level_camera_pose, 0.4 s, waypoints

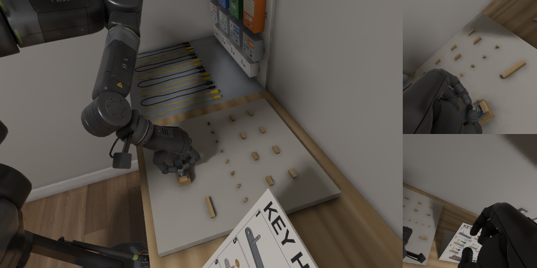R -176 -30 249, 0 100 0, 100 0 1, 11, tips 18 29 106, 17 65 108, 6 44 74, -10 40 66, -21 39 60. L -104 466 355, 0 100 0, -97 0 -24, 4, tips 20 -33 106, 18 -59 109, 7 -45 63, -10 -43 56, -22 -41 51. Base. Camera 533, -8 70 71, 99 12 0
R456493312500600500600500501011t500500500i500500500m500500500r500500500l500500500 L474617339500600500403500476004t500500500i500500500m500500500r500500500l500500500 B500500500

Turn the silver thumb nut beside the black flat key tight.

Rt500499500m500500501r500501500l501500500 L474617339500600500401500490000t496486492i504517488
